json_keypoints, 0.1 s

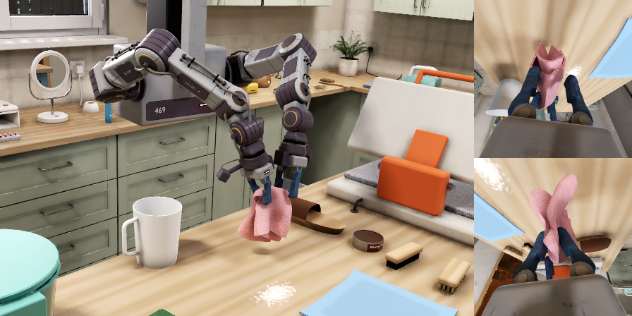R 471 -45 159, 14 25 -96, -99 1 -14, 9. L 473 31 163, 13 -26 -96, 99 -1 14, 39. Base. Camera 1371 -933 671, -71 63 -31, 65 76 6
{"right": {"points": [454.7, -75.2, 273.9, 485.8, -44.7, 161.1, 457.2, -44.4, 157.0]}, "left": {"points": [456.5, 62.5, 277.7, 501.8, 30.5, 167.3, 443.3, 31.1, 158.9]}, "base": [0.0, 0.0, 0.000]}

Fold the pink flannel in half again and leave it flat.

{"right": {"points": [455.1, -75.0, 274.3, 484.0, -44.6, 161.1, 459.0, -44.3, 157.7]}, "left": {"points": [456.5, 62.5, 277.8, 504.9, 30.5, 167.8, 440.2, 31.1, 158.5]}, "base": [0.1, -0.1, 0.000]}
